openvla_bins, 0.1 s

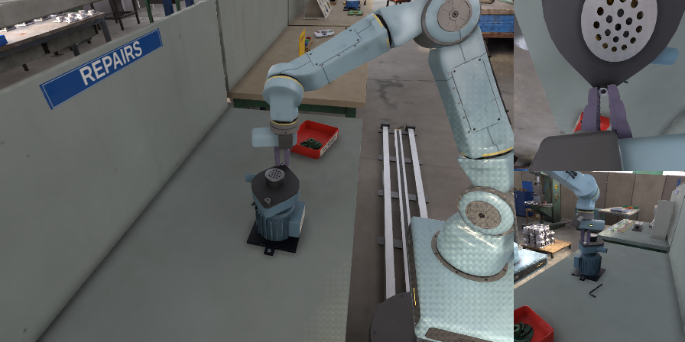R 70 -28 795, 5 80 60, -100 4 3, 11. Camera 648, -6 -79 -61

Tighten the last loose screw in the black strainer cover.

128 128 128 128 128 128 0
